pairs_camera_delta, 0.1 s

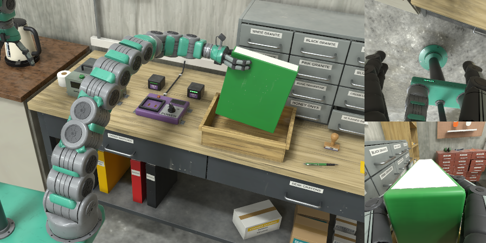R 255 -234 1556, 94 26 -22, -33 54 -77, 50, tips 0 -33 145, 12 34 146, -12 34 146. L -674 -243 1630, -3 81 59, 99 10 -9, 126, tips 0 75 145, 12 -74 147, -12 -74 147. Camera 1648, 2 -81 -58

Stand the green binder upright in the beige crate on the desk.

R: position x=+7 y=+4 z=+33 rotation rx=+0.0 ry=+0.0 rz=-0.6 grip=-15 thumb thumb_x=+0 thumb_y=+32 thumb_z=-12 index index_x=+0 index_y=-27 index_z=-8 middle middle_x=+0 middle_y=-27 middle_z=-7 | L: position x=+0 y=+0 z=+0
